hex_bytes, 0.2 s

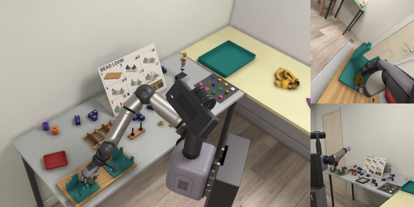R -210 1373 913, 1 100 0, -87 1 -49, 17, tips 6 24 103, 20 54 105, 5 54 104, -8 34 52. Base. Camera 2210, 4 68 73, 100 -7 0

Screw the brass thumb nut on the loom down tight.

8008027F77F6803B9BF8680F7FD8008008008008008008008008007F1800800800
